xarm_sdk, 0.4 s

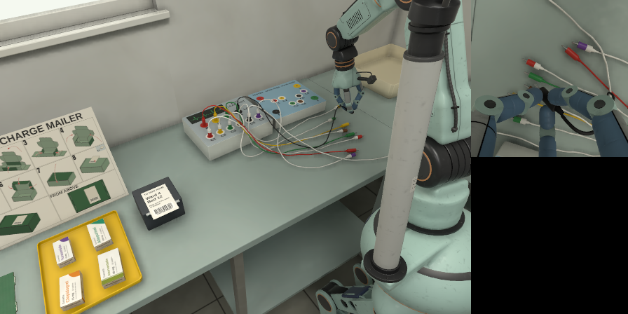R 361 -134 145, -20 -13 -97, 26 95 -18, 11, tips 0 -17 147, 11 1 144, -11 3 145. Base. Camera -297 667 785, 67 -35 -65, -51 -86 -6
arm.set_servo_cartesian([361.1, -134.4, 144.7, -169.3, -8.9, 162.8])
arm.set_gripper_position(63)
arm.move_thumb(0.0, -17.4, 146.7)
arm.move_index(11.1, 0.7, 144.1)
arm.move_middle(-10.8, 3.1, 145.1)
base.move(0.0, 0.0, 0.0)

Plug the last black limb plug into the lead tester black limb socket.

arm.set_servo_cartesian([463.7, -80.3, 157.4, -194.7, -9.3, 174.9])
arm.set_gripper_position(0)
arm.move_thumb(0.0, -17.7, 146.5)
arm.move_index(-4.5, 0.2, 136.6)
arm.move_middle(5.1, -1.0, 136.1)
base.move(0.0, 0.1, 0.0)
